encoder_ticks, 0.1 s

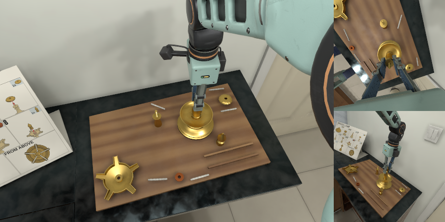R joints 5 32 8 90 -4 58 98, 563 6 145, 0 0 -100, 100 -8 0, 24. Torso joints 338. Base. Camera 206 119 657, 55 -4 -83, -14 -99 -5
2105,2409,2135,3076,1997,2709,3169,24,338,0,0,2048

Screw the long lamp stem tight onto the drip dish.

2085,2406,2106,3081,2014,2700,3274,11,338,0,0,2048
